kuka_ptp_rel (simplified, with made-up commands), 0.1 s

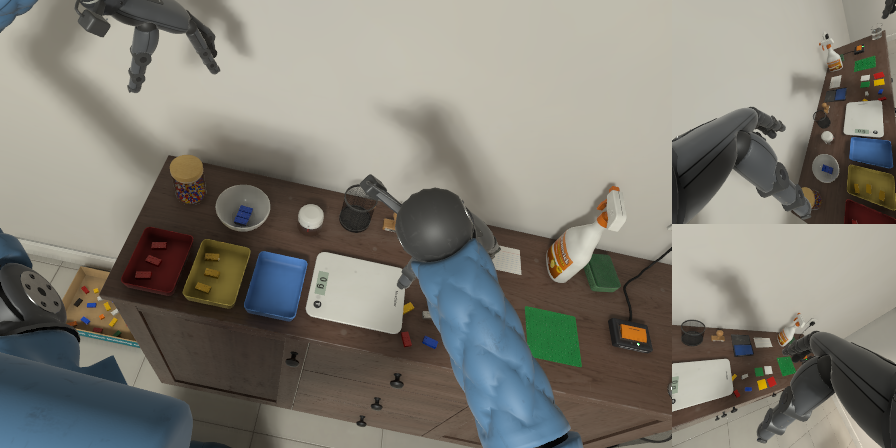R joints 120 7 -88 79 -101 88 -108, 547 35 446, 0 0 -100, 100 0 0, 96, tips 17 -13 122, 29 106 124, 6 107 125, -18 107 121. L joints 24 102 23 107 103 -92 21, 371 469 514, 0 0 -100, -100 0 0, 96, tips 17 13 122, 29 -106 123, 6 -107 125, -18 -107 121. Torso joints 394. Camera 177 -103 1003, 42 39 -82, 81 -58 14

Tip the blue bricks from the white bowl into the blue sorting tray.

R: PTP_REL {A1 0.07, A2 0.03, A3 0.03, A4 -0.19, A5 0.06, A6 0.00, A7 -0.23}
L: PTP_REL {A1 0.12, A2 0.85, A3 -0.67, A4 -0.26, A5 0.59, A6 0.78, A7 -0.15}
SET_torso({t1 -1.3})
